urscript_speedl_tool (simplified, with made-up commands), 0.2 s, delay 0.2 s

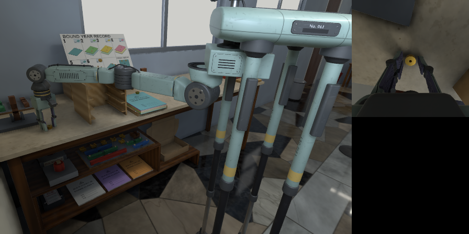R -569 500 909, 0 100 0, 55 0 84, 36. Base. Camera 521, 3 42 91, 100 -6 0

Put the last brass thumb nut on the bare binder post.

speedl(in_tool([0.000, 0.000, 0.002, 0.00, 0.00, 0.00]), a=5)
rq_move(229)
set_base([0.000, 0.000, 0.00])
